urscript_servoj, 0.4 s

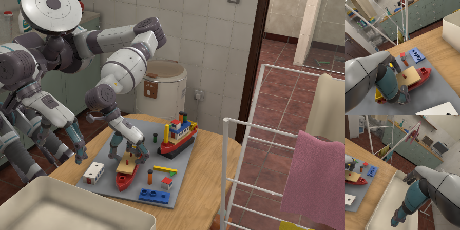R joints 41 110 11 103 102 -64 17, 665 -553 263, 0 0 -100, 100 0 0, 119, tips 21 -14 152, 30 130 154, 6 130 155. L joints 148 -2 -105 93 74 -82 114, 716 -273 62, 2 -9 -100, -96 -27 1, 30, tips 25 -24 135, 25 -93 136, 9 -56 79. Torso joints 271. Camera 1316 -1270 891, -36 80 -48, 90 44 7
servoj([0.7116, 1.9151, 0.1875, 1.7903, 1.7869, -1.1178, 0.3007]) # right
rq_move(0) # right
set_thumb([0.021, -0.014, 0.152]) # right
set_index([0.030, 0.130, 0.154]) # right
set_middle([0.006, 0.130, 0.155]) # right
servoj([2.5776, -0.0286, -1.8391, 1.6176, 1.2928, -1.4239, 1.9929]) # left
rq_move(191) # left
set_thumb([0.025, -0.024, 0.135]) # left
set_index([0.025, -0.093, 0.136]) # left
set_middle([0.009, -0.056, 0.079]) # left
set_torso([0.271])

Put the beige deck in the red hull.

servoj([0.7103, 1.9143, 0.1868, 1.7905, 1.7860, -1.1166, 0.3007]) # right
servoj([2.5332, -0.0236, -1.8156, 1.6185, 1.2508, -1.4516, 1.9924]) # left
rq_move(224) # left
set_thumb([0.026, -0.039, 0.130]) # left
set_index([0.027, -0.078, 0.131]) # left
set_torso([0.272])
